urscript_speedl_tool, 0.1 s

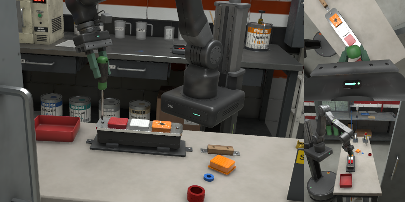R -136 308 1028, 31 92 -24, -59 -2 -81, 33. Base. Camera 546, 2 36 93, 100 -5 0

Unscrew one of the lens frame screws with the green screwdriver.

speedl(in_tool([0.009, -0.002, 0.004, -0.86, -0.03, 1.98]), a=5)
rq_move(255)
set_base([0.000, 0.000, 0.00])
